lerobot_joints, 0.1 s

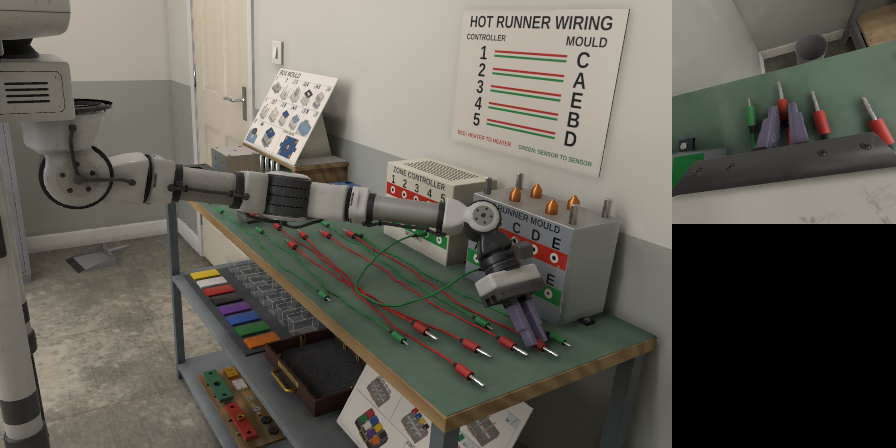R joints 2 78 79 40 70 61 59, 885 -413 16, 0 -69 -72, -100 0 0, 13. Torso joints 633. Base. Camera 147 -995 505, 48 82 -32, 87 -50 3
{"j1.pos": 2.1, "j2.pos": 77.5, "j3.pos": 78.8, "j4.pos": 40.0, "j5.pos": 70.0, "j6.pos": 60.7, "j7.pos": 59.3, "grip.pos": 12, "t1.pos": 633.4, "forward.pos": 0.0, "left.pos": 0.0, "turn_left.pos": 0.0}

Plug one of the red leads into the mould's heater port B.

{"j1.pos": 0.4, "j2.pos": 77.9, "j3.pos": 79.0, "j4.pos": 43.4, "j5.pos": 70.4, "j6.pos": 60.1, "j7.pos": 57.0, "grip.pos": 0, "t1.pos": 633.4, "forward.pos": -0.1, "left.pos": 0.0, "turn_left.pos": 0.0}
